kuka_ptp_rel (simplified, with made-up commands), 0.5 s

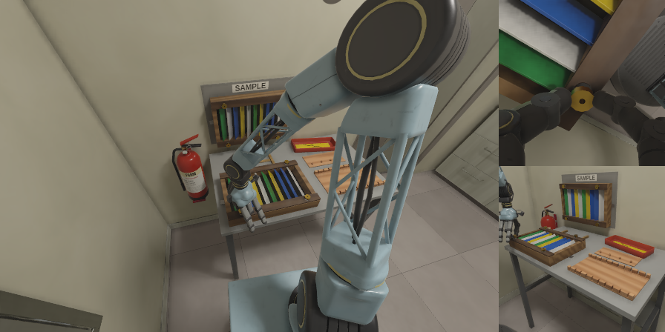R joints 20 21 46 136 -29 32 -166, 464 160 92, 0 0 -100, -82 -58 -1, 20, tips 0 -22 175, 30 108 170, 0 21 177, -30 97 176. Torso joints 487. Base. Camera 21 192 796, 71 -10 -70, -15 -99 0

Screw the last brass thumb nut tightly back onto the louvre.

PTP_REL {A1 2.17, A2 1.50, A3 2.62, A4 -0.01, A5 -3.21, A6 0.47, A7 2.96}
GRIP(5.2)
